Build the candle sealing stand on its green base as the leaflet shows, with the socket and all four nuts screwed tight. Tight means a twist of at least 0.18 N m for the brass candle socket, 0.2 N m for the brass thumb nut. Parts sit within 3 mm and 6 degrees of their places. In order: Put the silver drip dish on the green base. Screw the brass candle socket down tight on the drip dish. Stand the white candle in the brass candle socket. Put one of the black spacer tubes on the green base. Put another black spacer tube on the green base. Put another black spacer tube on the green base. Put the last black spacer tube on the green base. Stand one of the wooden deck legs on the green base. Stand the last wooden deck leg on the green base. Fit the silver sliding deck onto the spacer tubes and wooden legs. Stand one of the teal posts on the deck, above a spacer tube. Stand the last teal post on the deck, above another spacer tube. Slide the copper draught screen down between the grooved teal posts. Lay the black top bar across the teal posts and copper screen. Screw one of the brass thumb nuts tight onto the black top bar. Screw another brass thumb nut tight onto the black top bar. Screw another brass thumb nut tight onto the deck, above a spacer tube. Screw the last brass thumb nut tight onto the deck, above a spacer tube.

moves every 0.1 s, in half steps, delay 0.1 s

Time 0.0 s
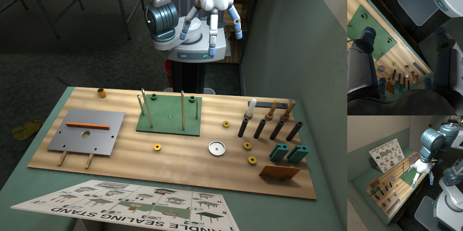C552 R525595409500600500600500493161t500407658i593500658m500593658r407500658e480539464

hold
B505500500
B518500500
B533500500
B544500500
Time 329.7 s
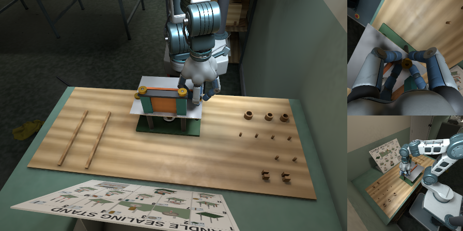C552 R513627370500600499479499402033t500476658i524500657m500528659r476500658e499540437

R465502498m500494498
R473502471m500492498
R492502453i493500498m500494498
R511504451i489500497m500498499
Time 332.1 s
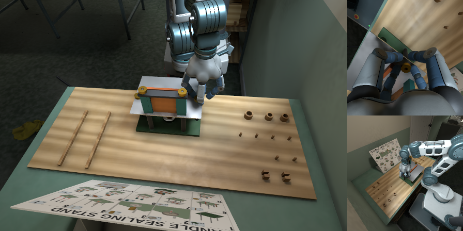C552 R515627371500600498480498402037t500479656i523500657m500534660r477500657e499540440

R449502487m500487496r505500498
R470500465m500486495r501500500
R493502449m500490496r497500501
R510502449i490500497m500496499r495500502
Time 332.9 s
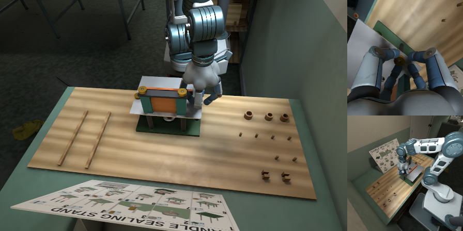C552 R515627364500600500479500402033t500471659i521500657m500522657r472500659e501539431

R510502548t500506497i493500496m500490495r519500492
R491502549i498500499m500496498r518500494
R471502530t500497502i508500503m500503501r508500497
R451502516i509500504r506500498
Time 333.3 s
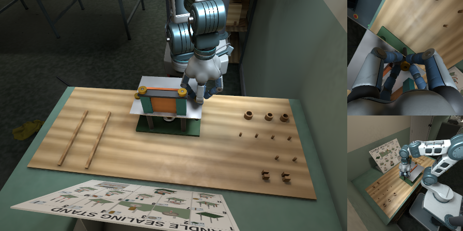C552 R514626371500600498480498402035t500478656i517500654m500532660r478500657e499540440

R451504491m500491498
R470502465m500488497r498500501
R492502450i495500499m500491497
R510504449i490500498m500497499
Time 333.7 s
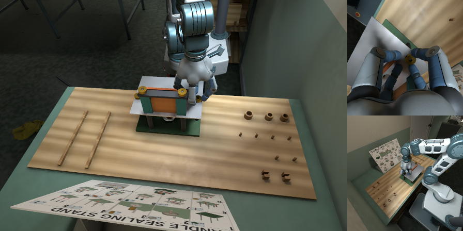C552 R509627368500600500480500402030t500475658i533500660m500524658r478500657e498540437

R528502477i489500497m500501500
R542500498t500506498i491500497
R532502511t500510497i497500498
R501500518t500510497i501500500
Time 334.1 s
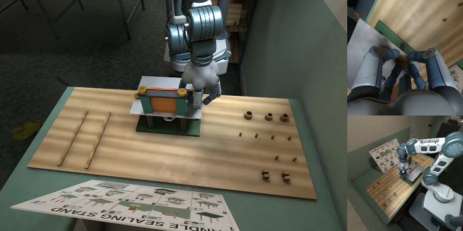C552 R514627365500600500479500402031t500473658i521500656m500523657r473500658e501539433

R488500519t500507498i503500501
R491500511
hold
hold
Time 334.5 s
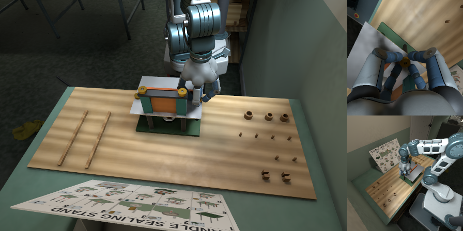C552 R513627368500600500479500402026t500479657i523500657m500524657r476500658e500539435

R502502511t500499500
R502502523
R485502522t500498501
R467502512t500498501
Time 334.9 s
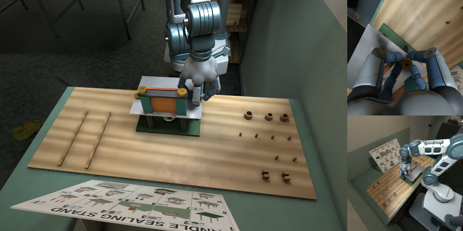C552 R512627371500600499479499402033t500478657i523500657m500531659r476500658e499540439

R468502486t500498501m500492498
R480502464m500492498
R500502450i491500498
R520502457i488500497m500499500
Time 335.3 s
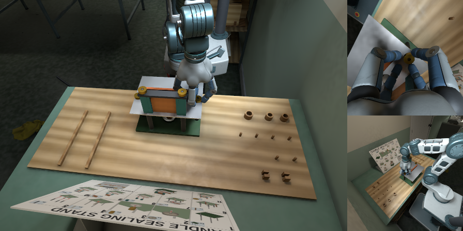C552 R509627366500600501480501402030t500474658i530500660m500522657r476500658e499539433

R539500480t500502499i489500496m500501500
R552500497t500508497i493500497m500502500
R542502518t500511496i500500499
R521500540t500509497i503500501
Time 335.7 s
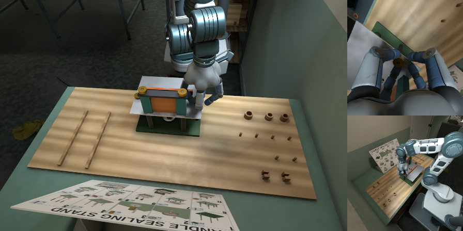C552 R515627364500600500479500402031t500473658i520500656m500523657r469500660e501539431

R500502552r510500497e482508545
R480500540t500499501r513500496
R457502519t500497501r512500495
R446502501m500490497r508500497
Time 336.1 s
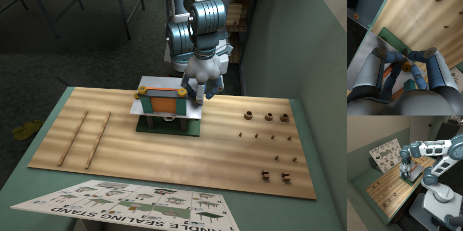C552 R513627371500600499480499402038t500478657i523500657m500535660r478500657e498540440

R458502479m500486496
R480500458m500487496r499500500
R500502448i493500498m500491497r496500502
R517502457i489500497m500499500r495500502
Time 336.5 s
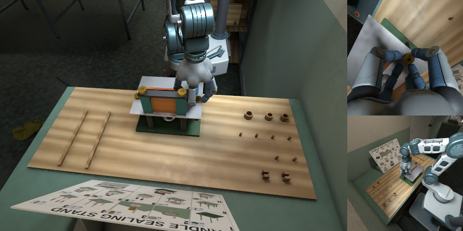C552 R509627366500600501480501402028t500474658i531500659m500520656r480500656e498539433

R540500481i489500496m500503501
R555500497t500508498
R542502518t500511497i499500500m500503501
R520500542t500510497i503500501
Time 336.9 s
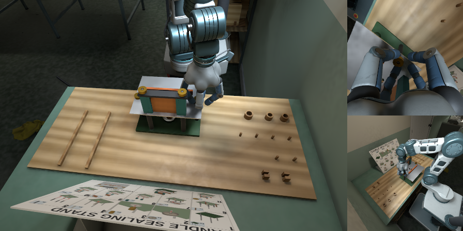C552 R516627365500600500479500402028t500475658i521500656m500523657r467500660e501539432

R500502552t500505498r510500497
R482500539t500499500r513500496
R460502519t500497501r512500496
R445504503t500496501m500491497r508500497
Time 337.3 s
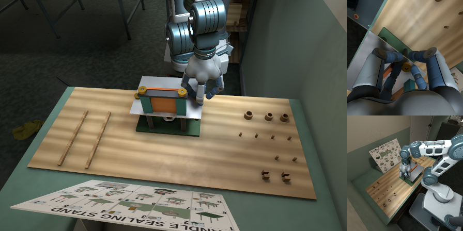C552 R514627371500600499480499402038t500478657i524500657m500535660r478500657e498540440

R457502480t500498501m500486496r504500499
R480500458m500487496r498500501
R500502448i493500498m500491497r496500502
R517502457i489500497m500498500r495500502
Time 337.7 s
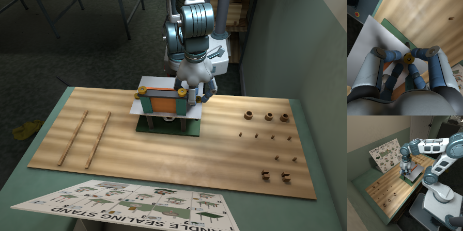C552 R509627366500600501480501402028t500474658i531500659m500520656r479500656e498539433

R540500481i489500497m500503501
R555500497t500508497
R542502518t500511496i499500500
R520500542t500509497i502500501
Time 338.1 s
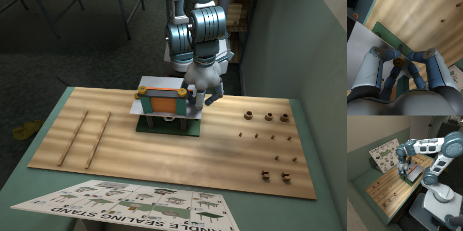C552 R516627365500600500479500402028t500476657i521500657m500523657r467500660e501539432

R500502552i503500501r511500497
R480500540t500499501r513500496
R460502519t500497501r512500496
R445504503m500490497r508500497
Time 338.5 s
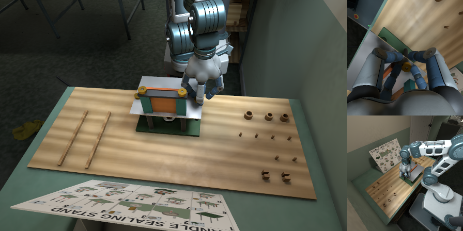C552 R515627371500600498480498402037t500478657i523500658m500534660r476500657e499540439

R457502480m500486496
R480500458m500487495r499500500
R500502448i493500498m500491497r496500502
R517502457i489500497m500498500r495500502
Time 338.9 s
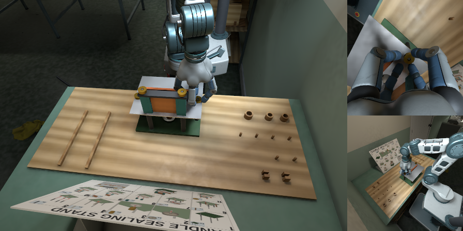C552 R509627366500600501480501402028t500474658i531500660m500520656r480500656e499539433

R534500487i490500496m500503501
R542500504t500507498i492500497
R519502515t500510497i499500499m500503501
R492500521t500508498i502500501
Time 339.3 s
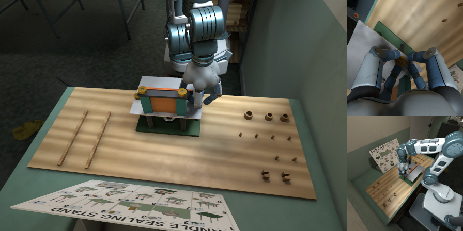C552 R514627366500600500479500402030t500475658i521500656m500523657r473500659e500539433

R488500517t500506498i503500501
Rt500502499m500501500
Rt500498500
Rt500497501
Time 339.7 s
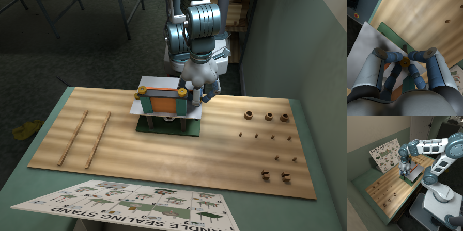C552 R513627368500600500479500402026t500479656i523500657m500524657r476500658e499539435

R499500501t500497501
R501500507
R504500519
R494500522
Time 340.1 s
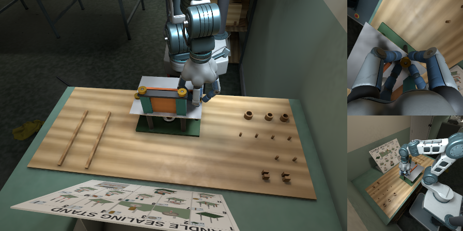C552 R513627369500600500479500402031t500476657i523500657m500526658r476500658e499539436

R474502516m500496499
R466502499
R472500474m500491498
R490502454m500493498
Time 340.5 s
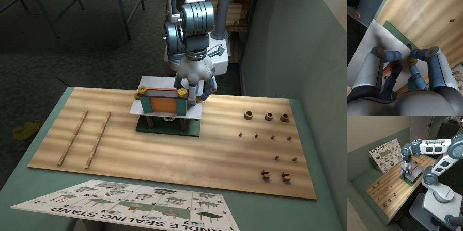C552 R509627369500600500480500402032t500474658i532500660m500525658r476500658e498540437

R510504449i489500497m500497499
R529502470t500502500i488500497m500501500
R548500490t500506498i491500497
R551502507t500511497i497500499
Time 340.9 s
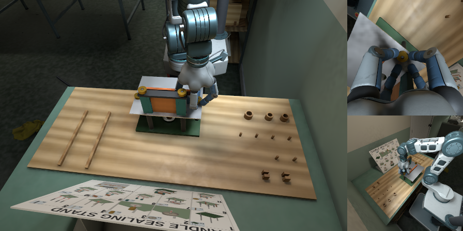C552 R513627364500600501479501402035t500469660i521500657m500523657r476500658e500539430

R532502531t500511496i502500500
R510502548t500508497i503500501m500501500
R491502549t500501500i503500501r513500496
R469500529t500497501r513500496e476506530
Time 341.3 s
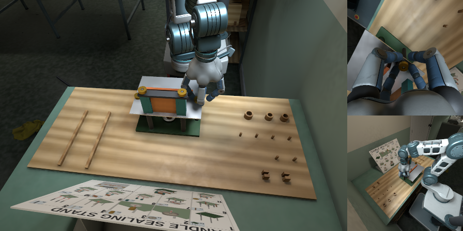C552 R516627370500600499479499402028t500480656i523500657m500527658r469500660e500540436

R449502510m500494498r510500496
R447502490m500488497r506500497
R467502468m500486496r501500499
R492502450m500489496r497500501
